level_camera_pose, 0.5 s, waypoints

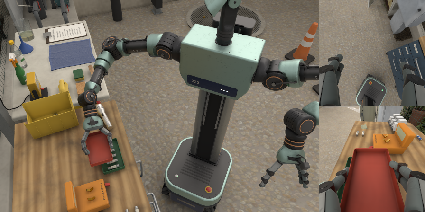R -281 1004 665, 24 58 -78, -94 -7 -34, 91, tips 0 -57 146, 12 48 146, -12 54 147. L 427 855 422, -4 90 -44, -100 -8 -6, 126, tips 0 75 145, 12 -74 147, -12 -74 147. Camera 1948, 0 74 68, 100 1 0
R430751416524558422406493466091t500500500i500500500m500500500 L607714356496590456400492494126t500500500i500500500m500500500

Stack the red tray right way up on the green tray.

R441759416524558422406493466076t500515501i500493500m500483500 L607714356495590456400492494126
